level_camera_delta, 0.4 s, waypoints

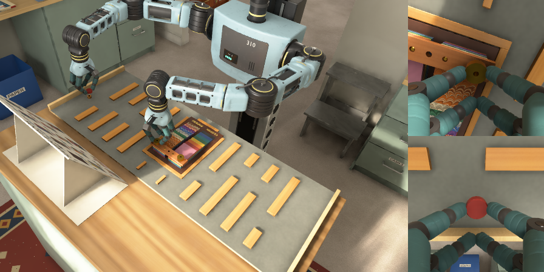R -414 784 1011, -7 100 5, -61 0 -79, 18, tips 18 -16 131, 19 18 131, -19 6 127, -19 -7 127. L -104 797 771, -1 100 0, -93 0 36, 17, tips 19 16 131, 19 -17 131, -19 -5 127, -19 7 127. Base. Camera 862, 5 71 70, 100 -6 0

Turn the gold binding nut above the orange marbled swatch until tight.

R500500500500500500485t500511496i500483493m500496498r500504498 L514500484500626499485t500489496i500516493m500505498r500495497 B500500500
